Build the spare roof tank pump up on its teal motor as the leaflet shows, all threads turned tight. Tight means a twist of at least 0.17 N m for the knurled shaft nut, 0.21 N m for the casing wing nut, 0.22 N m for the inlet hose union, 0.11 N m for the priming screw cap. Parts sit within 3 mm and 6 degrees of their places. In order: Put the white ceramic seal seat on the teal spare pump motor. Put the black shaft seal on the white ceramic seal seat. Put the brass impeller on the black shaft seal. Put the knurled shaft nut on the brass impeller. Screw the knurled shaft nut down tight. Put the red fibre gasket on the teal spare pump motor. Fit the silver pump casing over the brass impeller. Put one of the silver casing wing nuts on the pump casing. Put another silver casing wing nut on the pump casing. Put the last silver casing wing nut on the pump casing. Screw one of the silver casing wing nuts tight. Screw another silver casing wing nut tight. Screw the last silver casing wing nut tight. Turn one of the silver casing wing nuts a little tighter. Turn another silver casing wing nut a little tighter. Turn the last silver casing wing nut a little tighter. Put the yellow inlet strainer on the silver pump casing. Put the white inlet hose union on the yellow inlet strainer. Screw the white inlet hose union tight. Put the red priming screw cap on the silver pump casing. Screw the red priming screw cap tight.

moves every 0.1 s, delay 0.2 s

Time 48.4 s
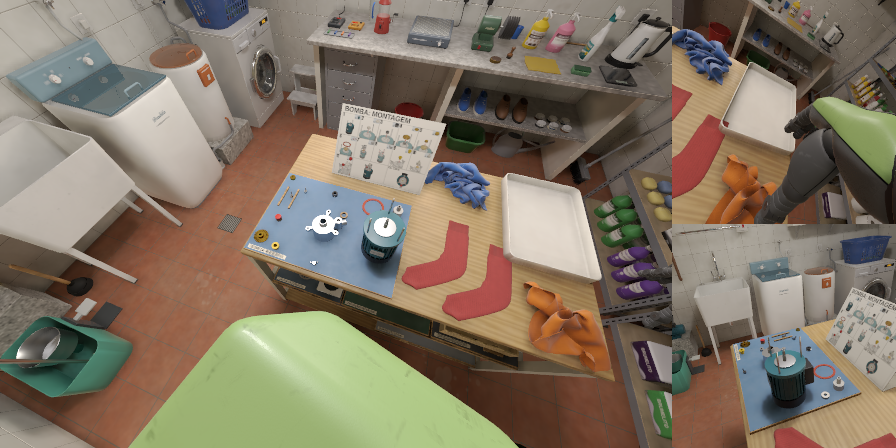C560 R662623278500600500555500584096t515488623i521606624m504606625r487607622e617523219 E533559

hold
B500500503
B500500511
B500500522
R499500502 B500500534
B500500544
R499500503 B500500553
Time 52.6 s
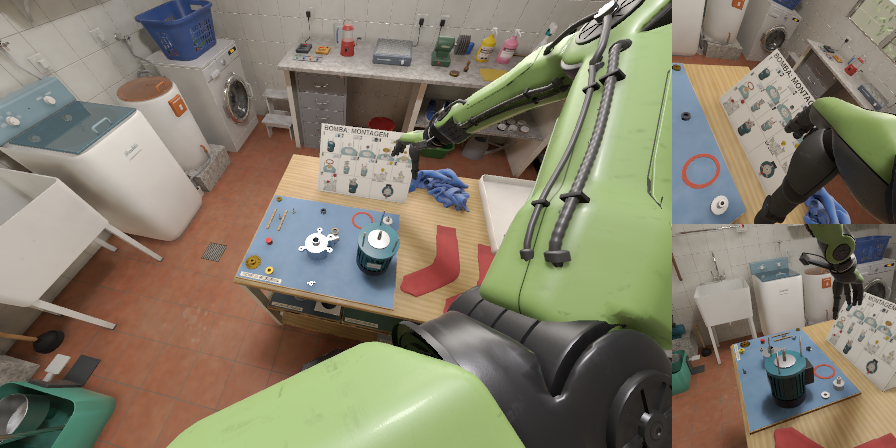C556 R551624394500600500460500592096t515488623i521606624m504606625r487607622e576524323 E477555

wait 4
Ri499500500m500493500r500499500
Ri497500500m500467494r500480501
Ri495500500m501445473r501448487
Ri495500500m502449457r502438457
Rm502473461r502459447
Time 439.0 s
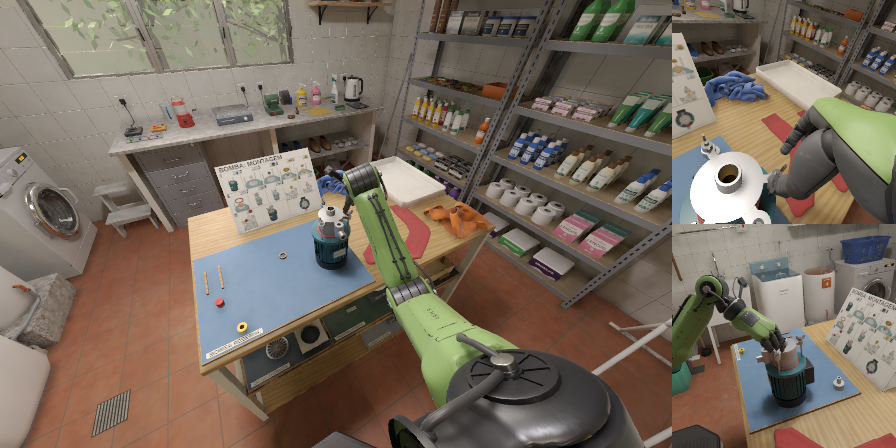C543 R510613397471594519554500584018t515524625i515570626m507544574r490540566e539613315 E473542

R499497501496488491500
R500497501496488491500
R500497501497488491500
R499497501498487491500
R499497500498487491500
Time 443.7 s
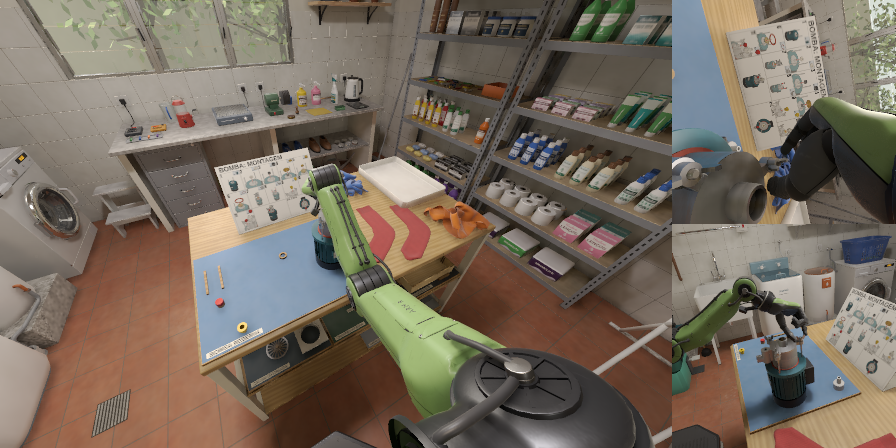C543 R487618411536581546421500561020t515523624i515571626m507544574r490540566e517608317 E473542

hold
Rt500506500i500494500
hold
Ri500493500
Rt500505500i501493500
Rt500504500i501493500
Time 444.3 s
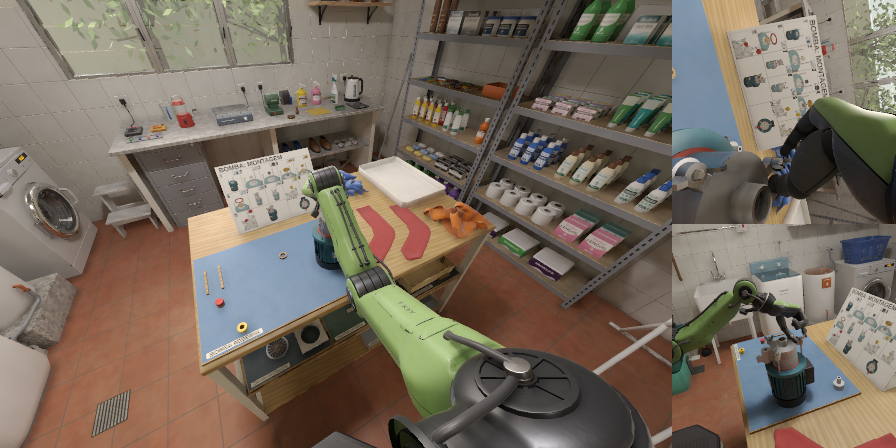C543 R487619411536581546421500561014t515527624i515566626m507544574r490540566e517609317 E473542

Rt500504500i500498500
Rt500502499i500495498
Rt501508497i501490496m500500498r500500498
Rt502513496i503485495m500500497r500500497
Rt502510497i502490497m500500497r500500497
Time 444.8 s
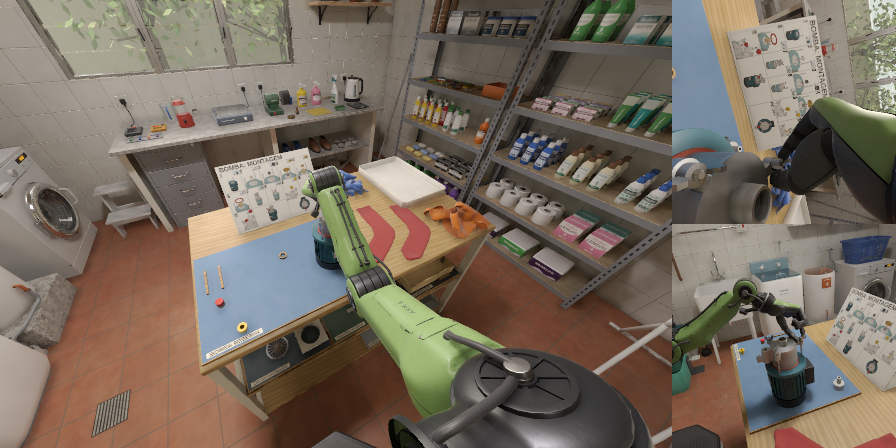C543 R487619411536581546421500561007t515530624i515560626m507544574r490540566e517609317 E473542

R501499500499502501500t502508498i501492498m500500497r500500497
R501499500496504503500t501507498i500493498m500500497r500500497
R501499501495506504500t502509498i501491497m500500497r500500497
R501499501495507505500t503511497i502489496m500500497r500500497
R501499501494507505500t503513497i502488496m500500497r500501497
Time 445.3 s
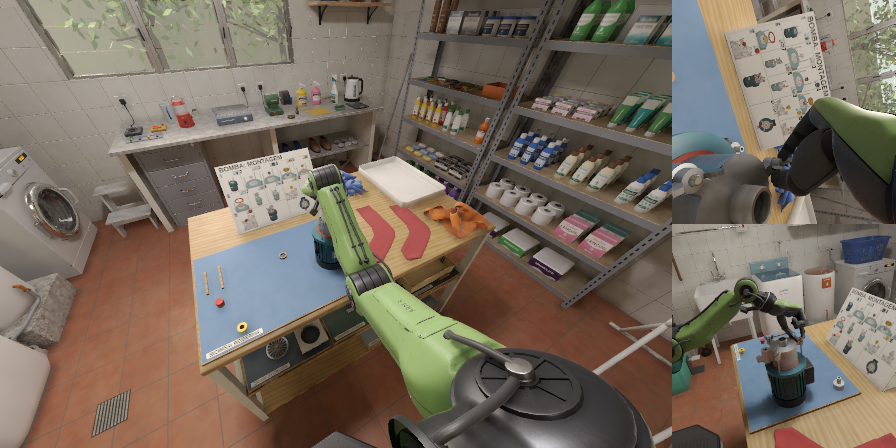C543 R487619411535584542423500564005t514532624i516559625m507544569r490540561e517608318 E473542

R501499501495507505500t503515495i502486495m500500497
R501499501495507505500t503516495i502484494m500500497r500501498
R501499500495507504500t504516495i503484494m500500497r500501498
R501499501495508505500
R502498501494511507500m500501498r500501499
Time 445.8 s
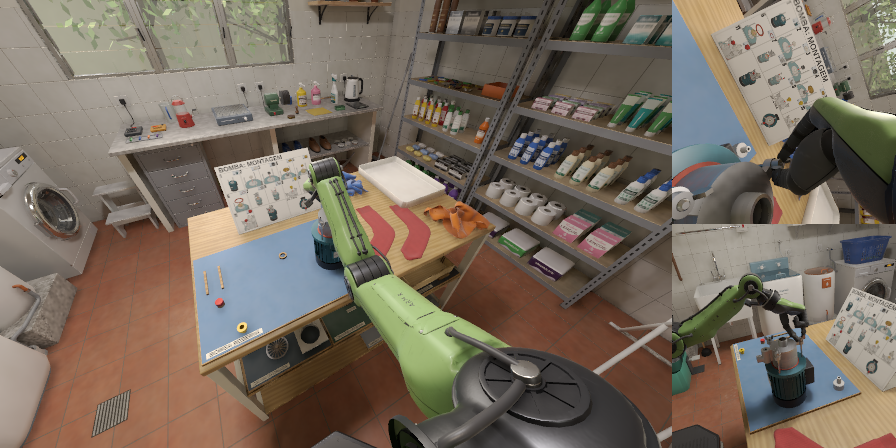C543 R487619412532590529432500574003t514533623i516558625m507544565r490541557e516604320 E473542

R502498501494514509500
R502499501494514509500
R502499500494514509500t504517495i502483494
R502499500495514509500
R503499500496514509500
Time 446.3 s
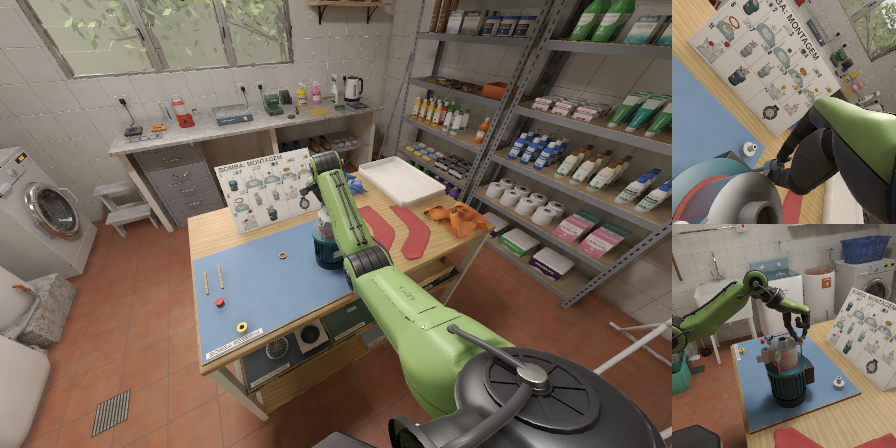C543 R487619412523596513450500587003t513534624i517557625m507545563r490543556e515599323 E473542

R503499500496514509500t507518494i503482493
R503499500496514508500
R503500500497514509500
R503500500498514509500
R504500499498514509500
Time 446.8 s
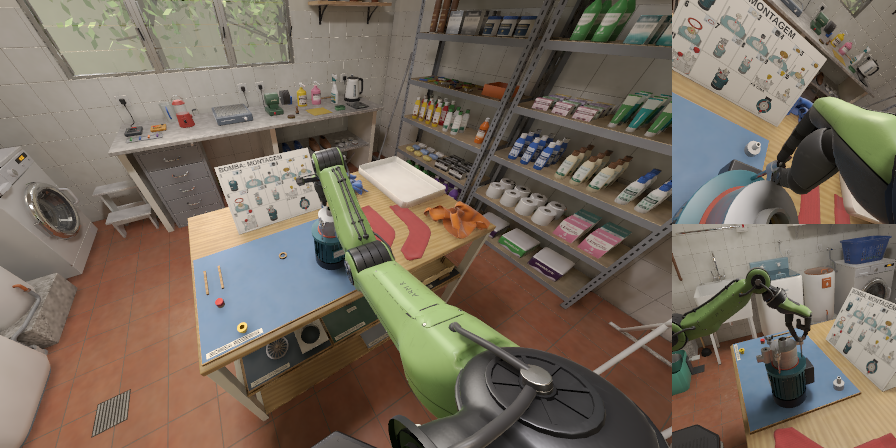C543 R487619412508600502474500596002t512534624i516557625m507545562r490543556e516597325 E473542

R503500499499511507500t509518494
hold
hold
R502500499t510519494
hold
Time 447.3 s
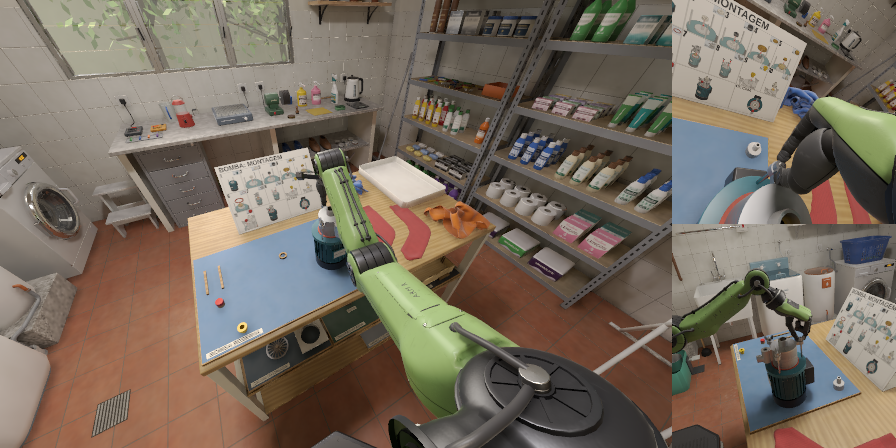C543 R487619412497600500491499600002t511534624i516557625m507545562r490543556e517598324 E473542

R502500499499503501500
R503500499499507504500t511519493
R503500499499510507500
R503500499500511508500
R503500498500511508500
R503500498500511508500t512519493
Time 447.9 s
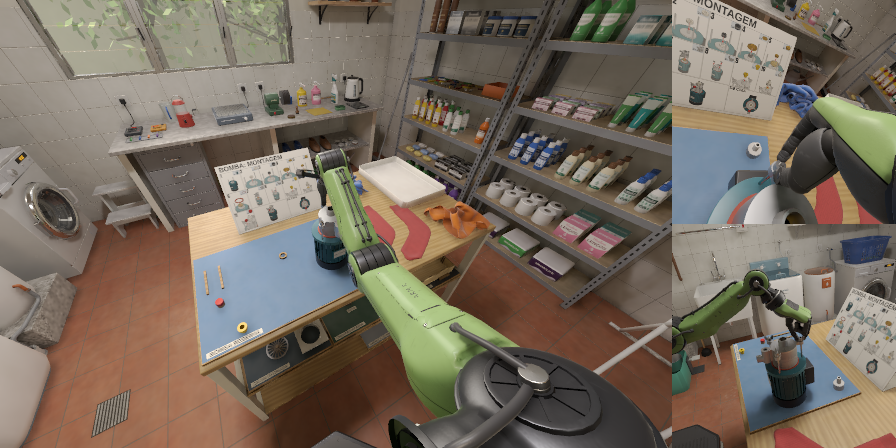C543 R487619412490599500501500600002t512534624i516557625m507545562r490543556e518598324 E473542

R503500498500509506500
R502500499500505503500
R502500499
hold
hold
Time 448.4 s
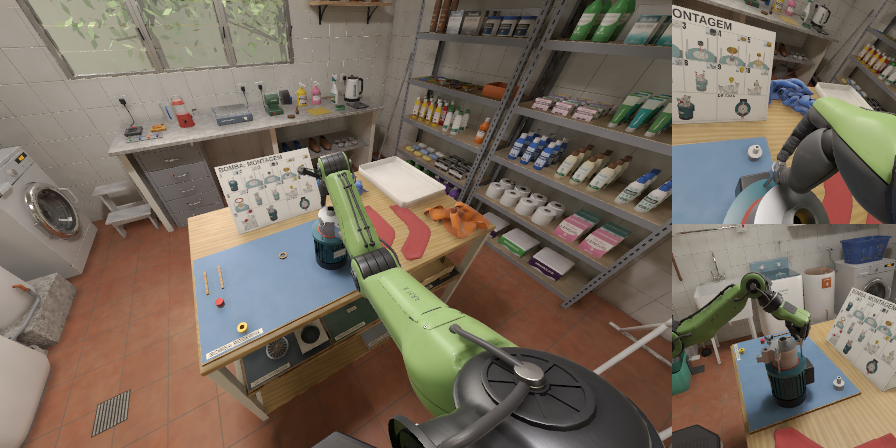C543 R488619412480598503515500599002t512535624i516557625m507545562r490543556e520601323 E473542

R500499499500500500500
hold
hold
hold
R500499499500500500500
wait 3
Rt509513496i502487496
Rt503504499i501496499
Rt500499500i500501500
Rt500498500i499502500
R500500500t501496500i499503499
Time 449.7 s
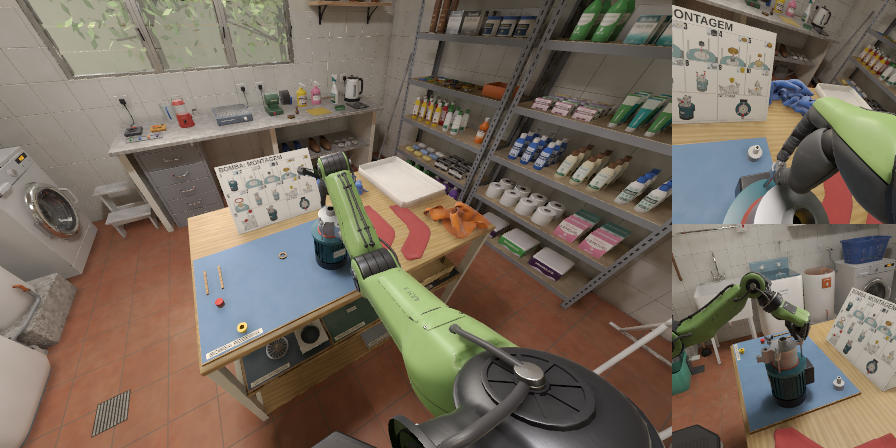C543 R487619412480598503514500599003t512534624i516558626m507545562r490543556e519601323 E473542

Rt502495500i499505499m500500501
Rt503487500i499514499m500500502r500498505
Rt504486500i499515499m500499507r500497506
Rt504489500i500511500m499499504r500498508
Rt502499501i500502501m499499508
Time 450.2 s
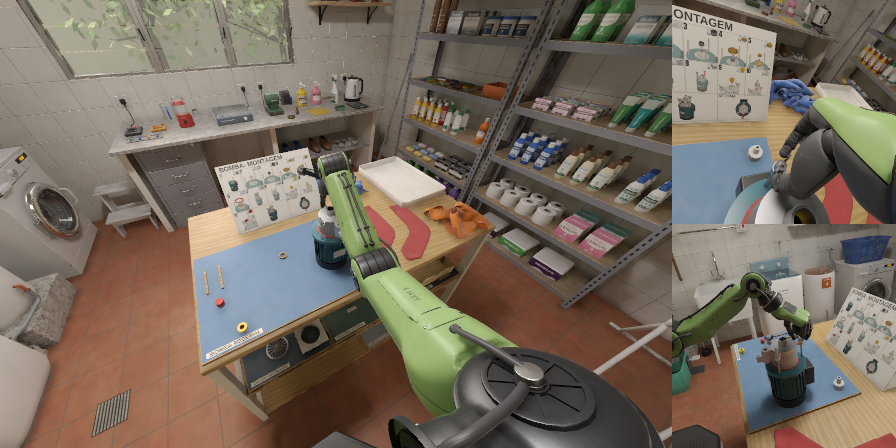C543 R487619412480598503515500599018t513524624i515569625m507545564r490541558e519601323 E473542

Rt500503501i500497501r500501504
Rm500500505
Rr500500501
Rt500501500
Rm500500501
R500498500t500502500i500498500
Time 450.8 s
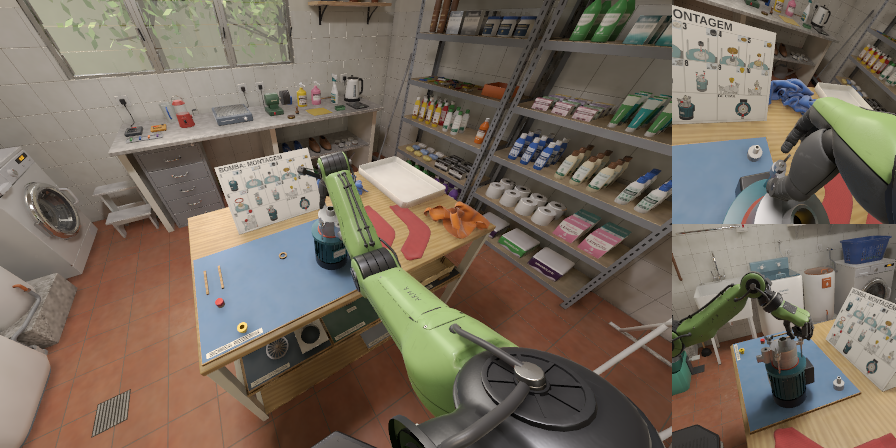C543 R487619412480598503515500599022t515521625i515572626m506544574r490540566e519601323 E473542

R501489499
R502481499
R501484500500497497500
R500493500499494495500
R500496501499491493500
R500496501499489492500
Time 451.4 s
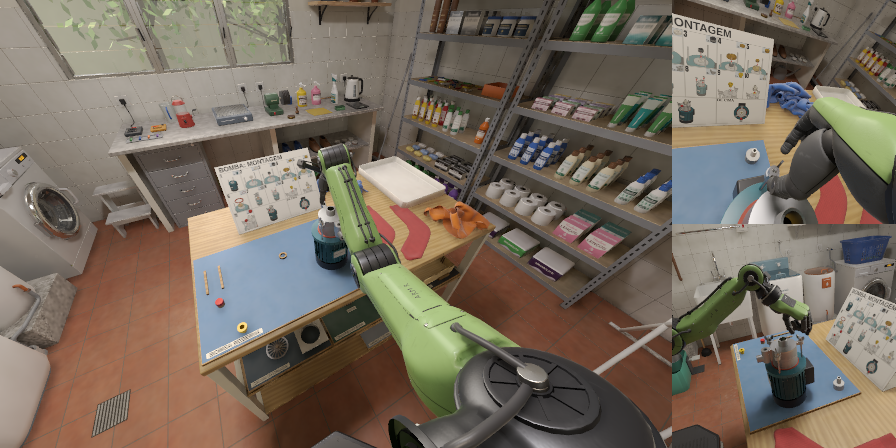C543 R488613412481598503513500599019t515523625i515571626m506543574r490540566e519598325 E473542

R500496500500488492500
R500496500500489492500
R500496500500490493500
R499496500501492495500
R499498500501496497500
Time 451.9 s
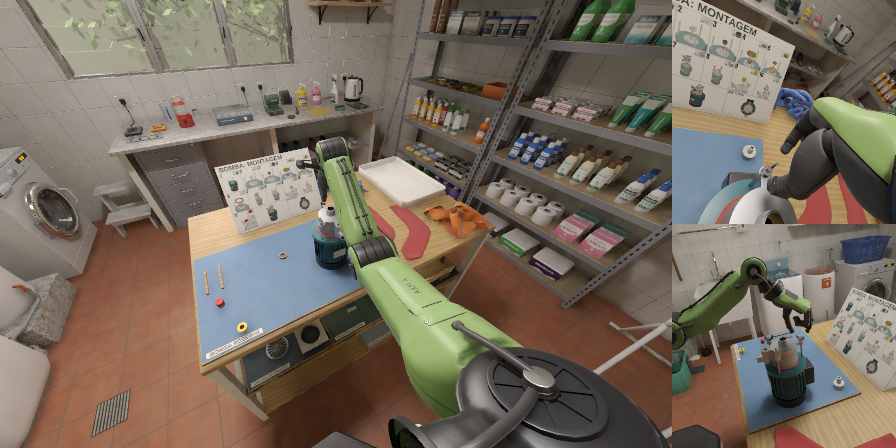C543 R489611412496600500494500600019t515523625i515571626m506543574r490540566e518594327 E473542

hold
R500500500
R500500500500500500500
R500498498
R500491493
R500484485
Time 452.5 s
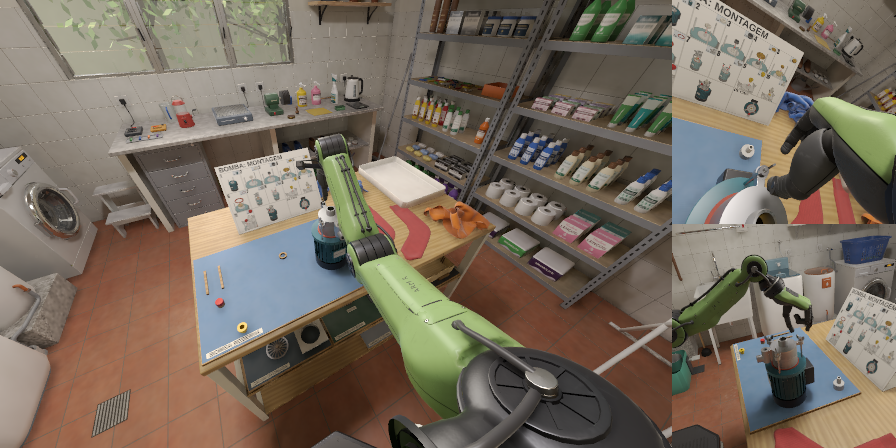C543 R489610412501600500487500599019t515523625i515571626m506543574r490540566e517594327 E473542

R500482470
R500487458
R500500452499499500500
R500511455499499500500
R500518468499499500500
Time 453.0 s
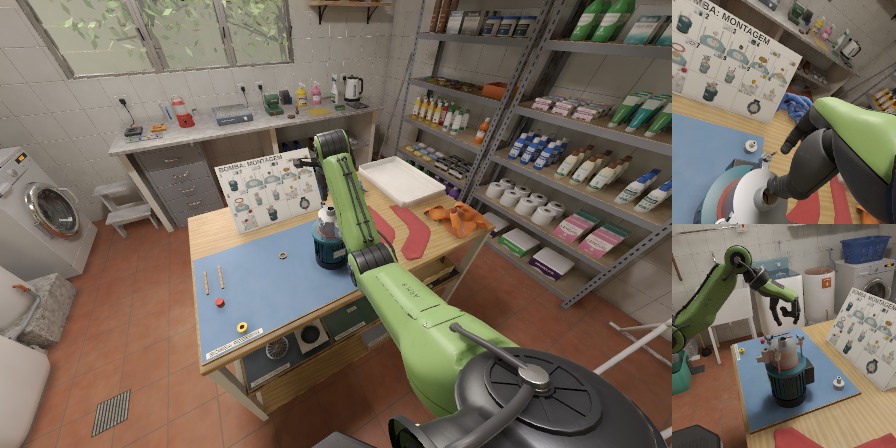C543 R489603400500600501486499599019t515523625i515571626m506543574r490540566e518600324 E473542

R500518482499499500500
R499511493
hold
hold
hold
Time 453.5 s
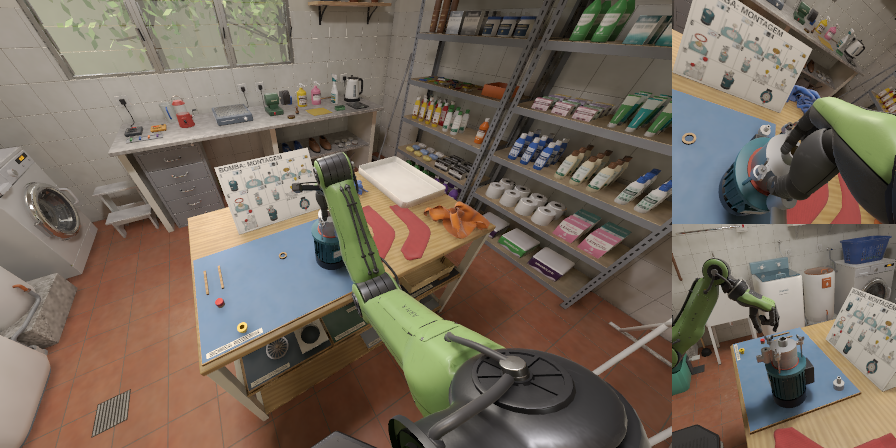C543 R489610386500600500485500599019t515523625i515571626m506543574r490540566e520611315 E473542

R500500499
hold
R499501500500497498500
R498501500501493496500
R498501500502490494500
R498502499502488492500
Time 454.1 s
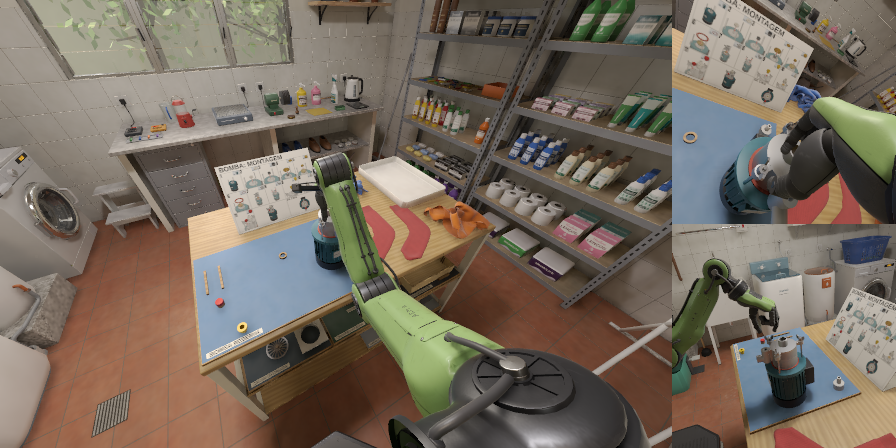C543 R489610386501600500483500599019t515523625i515571626m506543574r490540566e520611315 E473542

R497503499502486492500
R497503499503486492500
R497503498504486492500
R498503498504486492500
R498503498504486492500
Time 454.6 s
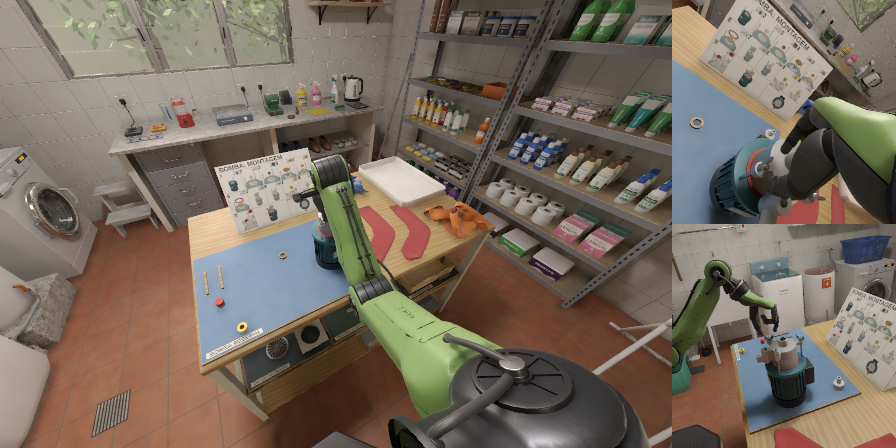C543 R488612386514599506461500592019t515523625i515571626m506543574r490540566e518612314 E473542

R497503498505486492500
R497503498506486492500
R498503498506487492500
R499503498506488493500
R499503498506490494500
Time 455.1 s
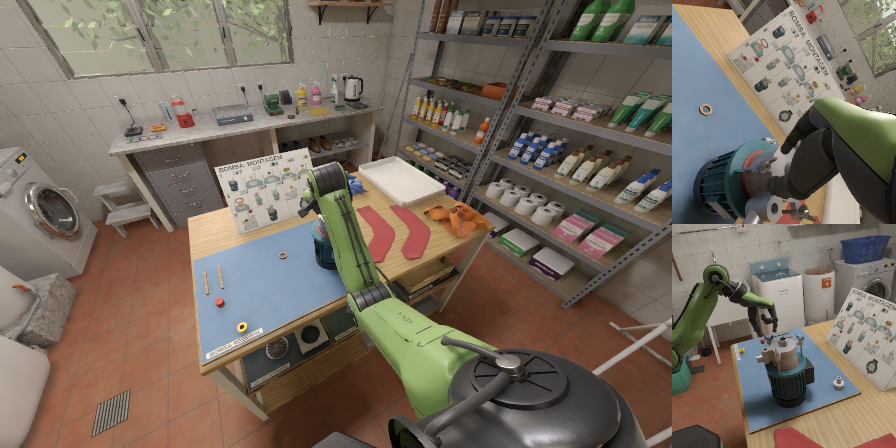C543 R487613385526594520438500579019t515523625i515571626m506543574r490540566e518615311 E473542

R499506499504493496500
R499512499
R499513500
R500510500
R500505500
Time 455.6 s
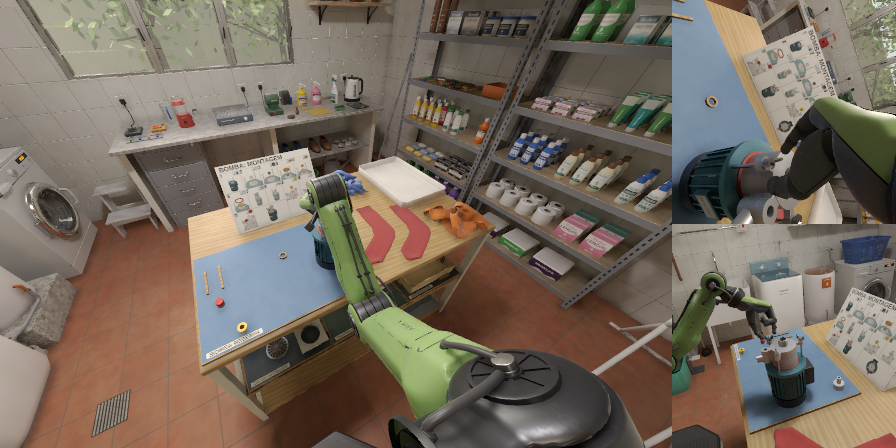C543 R487616385530590532427500568019t515523625i515571626m506543574r490540566e518619308 E473542

hold
hold
Rt500506500i500494500
hold
Rt500506500i500494500
Rt500505500i500494500
